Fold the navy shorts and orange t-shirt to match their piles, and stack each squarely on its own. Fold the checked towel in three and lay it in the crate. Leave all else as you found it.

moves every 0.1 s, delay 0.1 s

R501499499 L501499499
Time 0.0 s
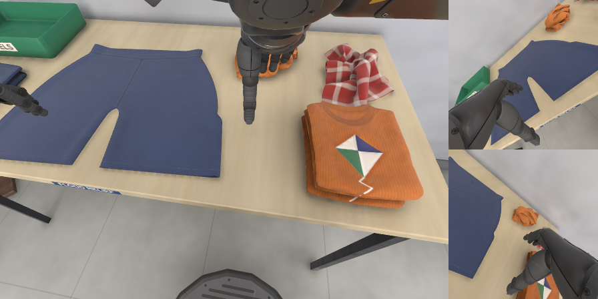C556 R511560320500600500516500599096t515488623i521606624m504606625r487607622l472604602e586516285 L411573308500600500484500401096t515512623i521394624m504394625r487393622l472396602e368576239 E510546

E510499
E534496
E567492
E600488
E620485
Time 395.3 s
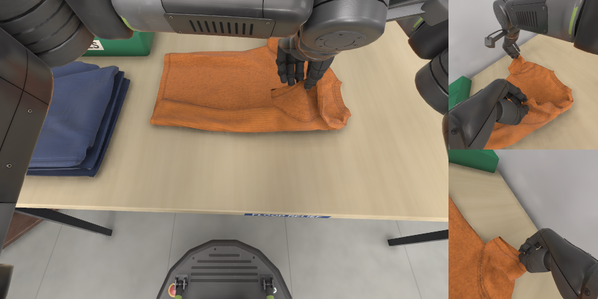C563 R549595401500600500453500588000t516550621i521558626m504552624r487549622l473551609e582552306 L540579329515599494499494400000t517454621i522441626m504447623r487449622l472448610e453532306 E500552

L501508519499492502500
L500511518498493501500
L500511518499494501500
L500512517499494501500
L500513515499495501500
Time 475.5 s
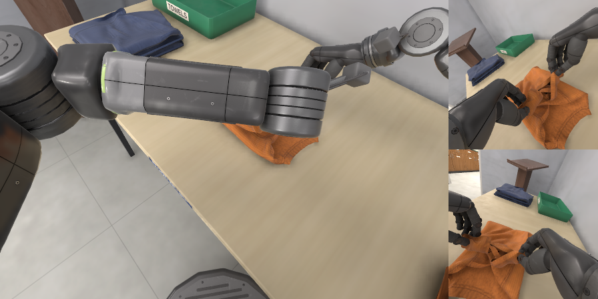C557 R550590353466593486440490580000t516547621i520559626m504554624r487551622l472553610e626559279 L526590330519596518535510407002t517457623i521440626m504442625r488447622l473446609e445544299 E491546

R508519489 L508520489
R507516491 L507517492
R504513494 L505513493i499519492
R503509496 L503509495
R501504497501500499500
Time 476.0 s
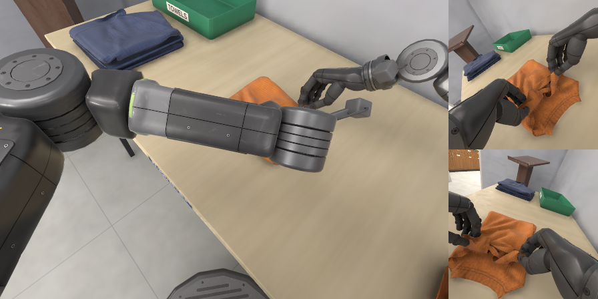C557 R554600349466593486440490580000t516547621i520559626m504554624r487551622l472553610e629560272 L530600326519597518535510407002t517457623i521440626m504442625r488447622l473446609e451551299 E491546

hold
hold
hold
L499499499 E498501
E490505
E478511
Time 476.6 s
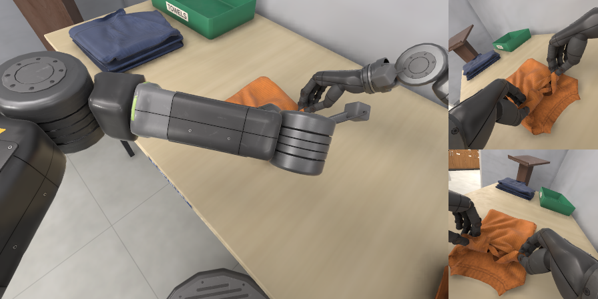C557 R554601349467594487440490579000t516547621i520559626m504554624r487551622l472553610e629560273 L530600326519597518535510407002t517457623i521440626m504442625r488447622l473446609e450551299 E491546

E474513
hold
hold
hold
hold
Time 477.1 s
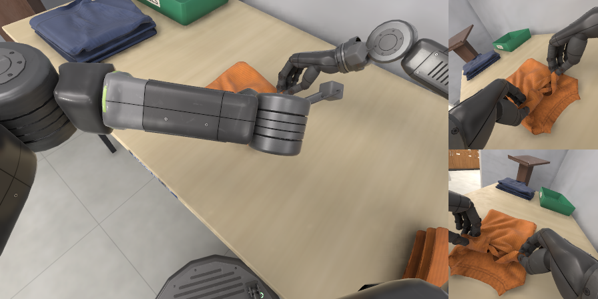C559 R543600354469594484433490574000t516547621i520559626m504554624r487551622l472553610e625560285 L521600329518597519544510411002t517457623i521440626m504442625r488447622l473446609e444550295 E486549

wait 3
R502500497501500500500 L500501498501500501500
R504503495 L501503497e505506500
R506504494502501500500 L503504496501500502500e507511500
R506504495502501500500 L503504495501500502500e507512500
R506503495503501500500 L503504495501500502500
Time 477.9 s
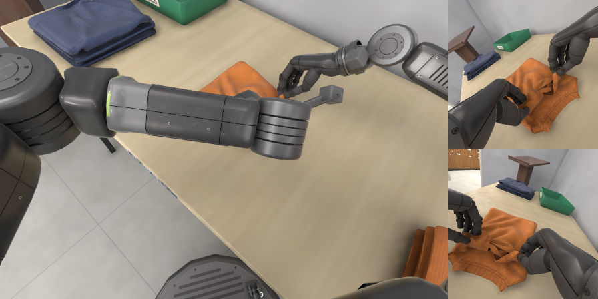C559 R544601353468594485433489574000t516547621i520559626m504554624r487551622l472553610e626559283 L521601328516597520544511411002t517457623i521440626m504442625r488447622l473446609e445552295 E486549

R506501494t503520490i500482493 L503503495501500502500
R507500493502500500500t502513494i500487495m500497499r500503500l500503500 L504501494t501483493i499514495m500506498r500498500l500498500
R506499494t500499500i500494498m500501500r500506500l500505500 L505499492t499497499i500507498m500502499r500495500l500494500
R506499494t499484503i500505500m500510501r500513500l500511500 L506499492t498513501i500495499m500494500r500491499l500489500
R505499494t499487503i501500500m500505501r500506500l500505500 L506499493t498508502i500500499m500499500r500494499l500494500
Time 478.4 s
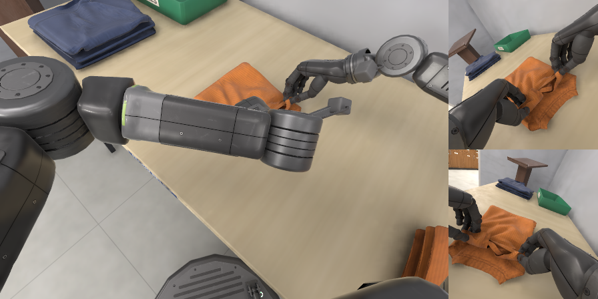C559 R548602350468594489434486573000t516546621i521559626m504554624r487554622l472555610e629557278 L523602326513597521544514411002t516458623i521440626m504441625r488445622l473444609e449554295 E486549

R506498494t499482503i500507500m500509501r500508500l500508500 L506499493t499514501i500494499m500494500r500492500l500493500
R506498494t499494501i500502500m500502501r500502500l500503499 L505498492t499506501i500498500m500498500r500496500l500497500
R506497493t500493500i500507500m500507500r500507500l501507500 L505497492t500508500i500493500m500493500r500492500l500492500
R505496494t500500499i500501500m500501500r500502500l500503500 L505496493t500501500i500498500m500498500r500497500l500497500
R504494496498500499500t500494500i500506500m500506500r500506500l500507500 L504495494499501499500t500505500i500494500m500494500r500493500l500493500
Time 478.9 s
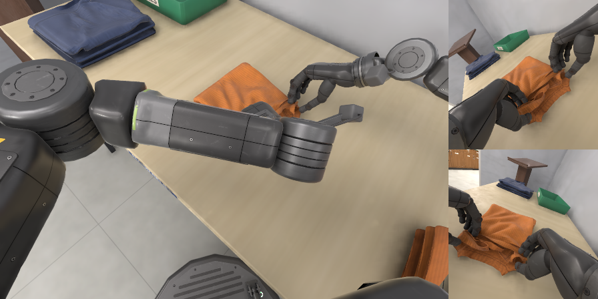C559 R551602348468594489434486574020t515529625i521564625m504564626r487564622l472565609e631556275 L527602322513597521544514411022t515472625i521435625m504435625r488435621l473433609e452555295 E486549

R503493497497500497500t500494500i500506500m500506500r500506500l500507500 L502493496497502498500t500504500i500495500m500495500l500495500
R502491498497500497500 L500491497497502497500
R501490498498500498500t500499500i500501500m500501500r500501500l500501500 L500490497498502498500i500499500m500499500r500499500l500499500
R501489499498500498500t500498500i500502500m500501500r500501500l500501500 L500490497498501498500i500499500m500499500r500499500l500499500
R500489499t500499500i500501500m500501500 L500490498498501498500
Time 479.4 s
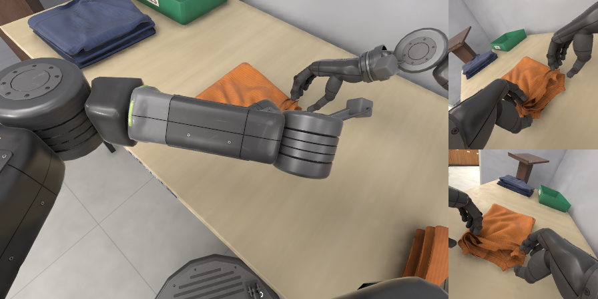C559 R554599346471595485433491574033t515523624i521571626m504571625r487572622l472574609e631555274 L528599321517597517541509409034t515477625i521428625m504428625r488428621l472426609e452554295 E486549

R500490500499500498500 L499490498498501498500e496490501
R500490500498500498500t500499500i500501500r500501500 L498490498498502499500t500501500e496486501
R500489500 L498489498498502499500e497486500
R500490499499500499500 L499490498499501498500e499488499
R500493499 L499493499e498492500
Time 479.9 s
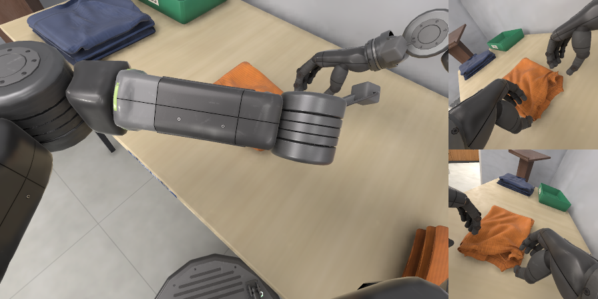C559 R554594346474595482433495574036t515522624i521572626m504572625r487572622l472574609e630555276 L528594320520597513539504408035t514478625i521428625m504428625r488428622l472426609e449549295 E486549

R499497499 L499498499
hold
hold
R495494504500501499500t500498500i500501500m500502500r500502500l500502500 L492494502499500501500t501502500i500499500m500499500r500498500l500498500e495489499
R491488510501501498500t500497500i500502500m500503500r500503500l500503500 L484488507t501503500i500498500m500497500r500497500l500497500e487479498
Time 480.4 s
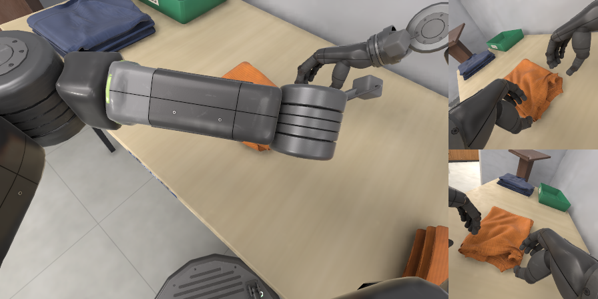C559 R554592346474595482433496574036t515521624i521572626m504572625r487573622l472574609e630555276 L528592320521597513539504408035t514478625i521428625m504428625r488428622l472426609e449547295 E486549

R484482518502501497500t500496500i500504500m500504500r500504500l500504500 L474482513499500501500t500504500i500496500m500496500r500496500l500496500e477478497
R481479522502501496500t500498500i500502500m500502500r500502500l500502500 L468479516498500501500t500502500i500498500m500498500r500498500l500498500
R479476525502502496500t500496500i500504500m500504500r500504500l500504500e480499532 L465477518498500501500t500504500i500495500m500496500r500496500l500496500e469480494
R479476525502502496500t500498500i500502500m500502500r500502500l500502500e478496531 L465477518498501502500t500502500i500498500m500498500r500498500l500498500e471474492
R480476525502502496500t501494500i500506500m500505500r500505500l500506500e476495530 L465476518t500506500i500494500m500494500r500494500l500494500e472478491
